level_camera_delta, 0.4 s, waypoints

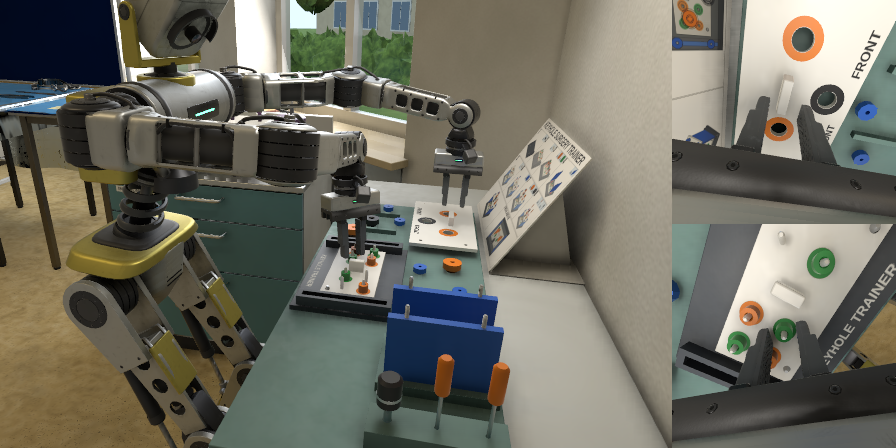R 45 437 909, 7 99 -12, -88 0 -48, 26. L 295 403 1127, 0 100 0, -98 0 20, 30. Base. Camera 496, 1 39 92, 100 -2 0

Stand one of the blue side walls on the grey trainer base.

R524447448503481502504 L500500500500500500500
